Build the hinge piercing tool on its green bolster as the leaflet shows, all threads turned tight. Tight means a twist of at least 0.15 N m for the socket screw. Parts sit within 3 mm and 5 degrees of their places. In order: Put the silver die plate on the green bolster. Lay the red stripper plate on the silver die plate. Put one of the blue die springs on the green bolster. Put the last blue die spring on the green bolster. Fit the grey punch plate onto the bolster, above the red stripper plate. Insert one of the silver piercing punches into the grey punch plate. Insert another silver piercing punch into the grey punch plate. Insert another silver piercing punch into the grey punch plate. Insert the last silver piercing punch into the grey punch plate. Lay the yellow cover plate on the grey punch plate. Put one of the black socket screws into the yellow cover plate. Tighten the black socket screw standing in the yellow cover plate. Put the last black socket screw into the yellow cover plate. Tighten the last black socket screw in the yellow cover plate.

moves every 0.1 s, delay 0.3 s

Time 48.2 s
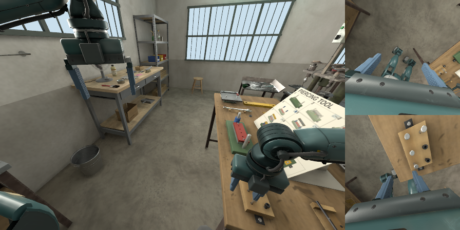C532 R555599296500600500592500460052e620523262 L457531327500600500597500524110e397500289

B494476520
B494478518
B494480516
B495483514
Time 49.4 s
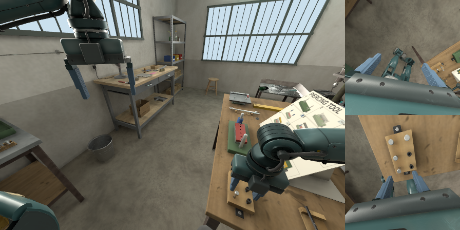C531 R555599296500600501592500460052e619523262 L457531327500600500597500524110e397500289

hold
R508497496
R517494492
R530489487
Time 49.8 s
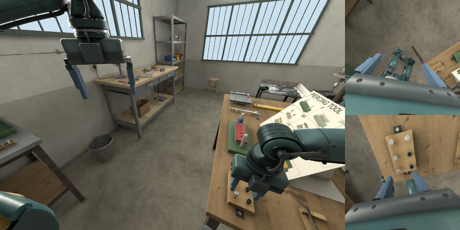C531 R555599296500600500592500460052e620523262 L457531327500600500597500524110e397500289

R540485482
R549482479
R554481478
R556480479
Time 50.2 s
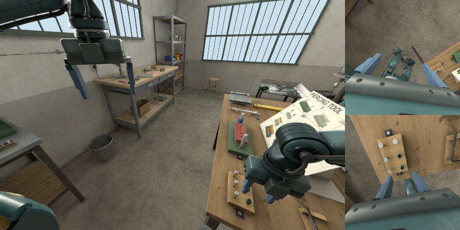C532 R567595291500600501592501460052e628525248 L457531327500600500597500524110e397500289

R557480480
R558480482
R559479484
R559479486
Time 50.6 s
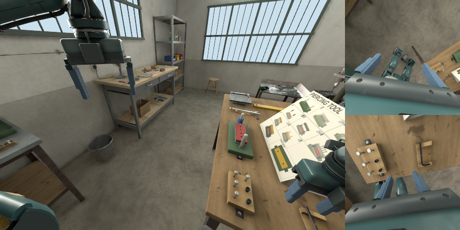C531 R594585281499600501592501460052e635535220 L457531327500600500597500524110e397500289

R560480488
R561482492
R563485496500500500500
R564491500
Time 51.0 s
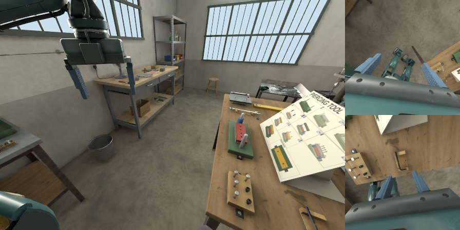C531 R616578275499600501592501460052e634543205 L457531327500600500597500524110e397500289

R563499505
R560510512
R557521518500501499500
R553529525e503485527
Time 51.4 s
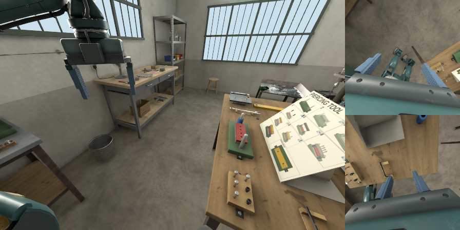C531 R642574275498600500592502460052e633544204 L457531327500600500597500524110e397500289

R547533530e502482536
R541535536e501483547
R537534541e497488557
R530532542e493496562
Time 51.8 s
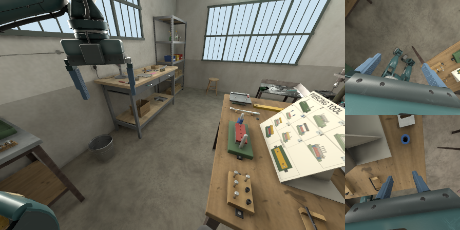C531 R664586284498600500591502459052e635538215 L457532327500600500597500524110e397501289

R523528538e489505559
R514521530e488508547
R508514521
R503507512501500499500
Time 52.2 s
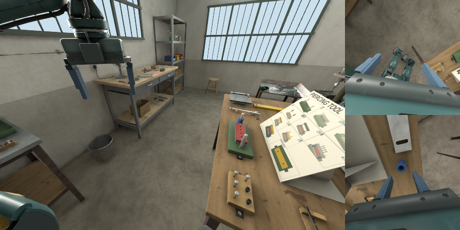C532 R677599299499600500591501459052e632536240 L457531327500600500597500524110e397500289

hold
hold
hold
hold
